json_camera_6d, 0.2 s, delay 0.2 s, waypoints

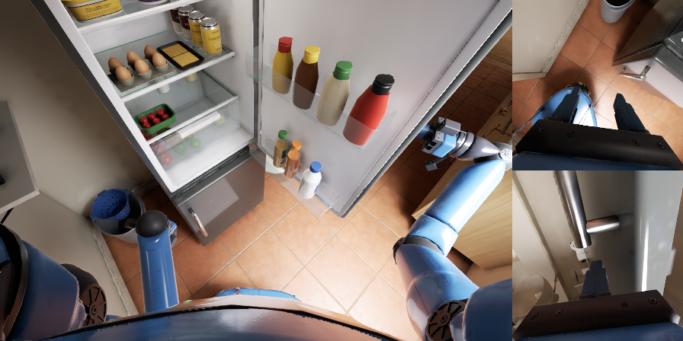R 402 -132 598, -85 -45 27, -52 70 -49, 0. L -314 248 755, -20 48 86, 43 -74 51, 62. Camera 801, 0 -57 -82
{"right": {"position": [0.402, -0.132, 0.598], "rotation": [-0.031, 0.555, 0.831, -0.519, 0.702, -0.488], "gripper": 0.000}, "left": {"position": [-0.314, 0.248, 0.755], "rotation": [-0.880, -0.472, 0.060, 0.433, -0.742, 0.513], "gripper": 0.062}}

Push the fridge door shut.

{"right": {"position": [0.399, -0.130, 0.598], "rotation": [-0.023, 0.553, 0.833, -0.520, 0.705, -0.483], "gripper": 0.000}, "left": {"position": [-0.314, 0.247, 0.755], "rotation": [-0.880, -0.472, 0.060, 0.433, -0.742, 0.512], "gripper": 0.062}}
